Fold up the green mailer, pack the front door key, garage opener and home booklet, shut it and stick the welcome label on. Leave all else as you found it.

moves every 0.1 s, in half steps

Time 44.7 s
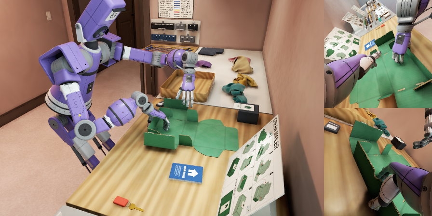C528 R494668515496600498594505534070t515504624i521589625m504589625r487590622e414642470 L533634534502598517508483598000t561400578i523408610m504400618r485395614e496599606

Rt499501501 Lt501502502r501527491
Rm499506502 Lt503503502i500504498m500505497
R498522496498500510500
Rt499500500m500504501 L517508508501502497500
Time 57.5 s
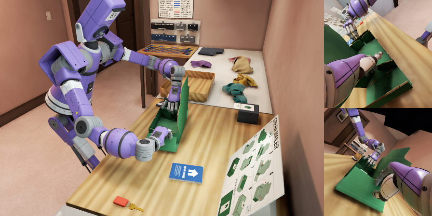C528 R503657474532575558527435571017t515531624i521561625m504565626r487563622e422632462 L517658553508597522525477594000t564404580i523420605m505416611r486422606e486610628

R513468532523490492500i500502501 Lr500500501
R513474536512490497500m500499500
R516486539498490501500t501501501
R516500539486490504500
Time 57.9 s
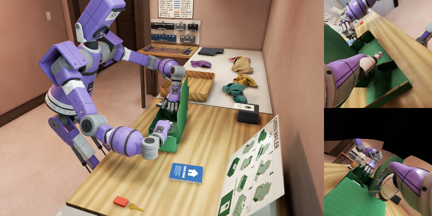C528 R505651481529569567520428566017t515531624i521563626m504563625r487563622e426632465 L517658553508597522525477594000t564404580i523420605m505416611r487422606e486610628

R512508530485492505500
R508508516490496502500 Lr499500500
hold
hold
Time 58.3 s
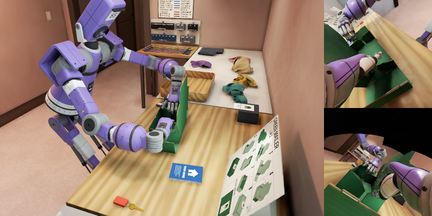C528 R507652485526574562519433572017t515531625i521563626m504563625r487563622e428631466 L518658553507597522525477594000t564404580i523420605m505416611r487421606e487610628

hold
Li501498502
R499500498499500503500t500499500r500501500 Lr499501501
R487484486483496510500t500498500i500501500m500502500r500502500
